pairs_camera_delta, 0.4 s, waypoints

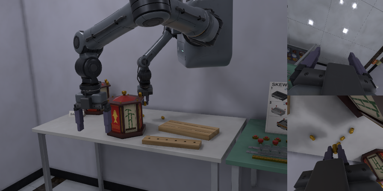R 9 46 1989, 1 84 54, -99 8 -11, 20. L -168 110 1032, 5 97 23, -95 -2 32, 94. Base. Camera 628, -5 -97 -23

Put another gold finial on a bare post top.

R: position x=-72 y=-81 z=-60 rotation rx=-0.7 ry=-13.4 rz=-3.4 grip=-20 | L: position x=+0 y=+0 z=+0 | base forward=+0 left=+0 turn_left=+0.0
